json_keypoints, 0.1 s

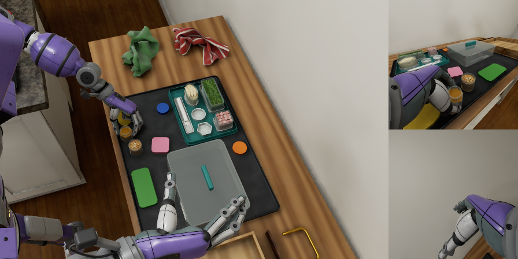R 461 -208 1378, 65 75 -13, 76 -64 7, 96, tips 15 -12 123, 21 106 124, 4 106 125, -13 107 122. L 369 245 895, -16 -49 -86, -96 30 1, 35, tips 15 -22 124, 24 -72 125, 6 -72 125, -10 -41 58. Base. Camera 361 -394 1897, 20 49 -85, 95 -32 4
{"right": {"points": [383.4, -298.1, 1393.8, 416.6, -170.6, 1373.6, 505.1, -245.1, 1381.9], "thumb": [15.0, -12.0, 123.1], "index": [21.1, 105.7, 124.2], "middle": [4.0, 106.3, 125.3], "ring": [-12.5, 106.7, 121.6]}, "left": {"points": [387.9, 302.9, 998.2, 343.0, 252.7, 895.1, 395.3, 236.5, 894.7], "thumb": [15.1, -22.1, 124.4], "index": [23.8, -71.7, 125.5], "middle": [5.8, -72.0, 125.2], "ring": [-10.1, -40.6, 58.4]}, "base": [0.0, 0.0, 0.000]}

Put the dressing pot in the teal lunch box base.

{"right": {"points": [383.6, -298.3, 1393.5, 416.8, -170.8, 1373.3, 505.3, -245.2, 1381.7]}, "left": {"points": [405.5, 299.9, 1011.2, 371.4, 245.0, 908.0, 410.5, 235.9, 907.8], "thumb": [16.3, -42.0, 119.6], "index": [22.8, -62.0, 123.5], "middle": [5.8, -62.2, 122.3], "ring": [-10.0, -41.3, 57.1]}}
